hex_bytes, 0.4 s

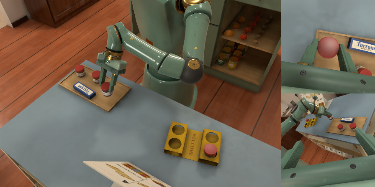R -291 474 1118, 21 34 -92, -93 36 -8, 110. L -163 686 670, -29 89 -36, -79 -1 61, 41. Base. Camera 1568, -3 74 67, 100 4 0

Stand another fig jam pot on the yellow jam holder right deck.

80080080080080080000085F3D47BD8098037DEBA1800800800
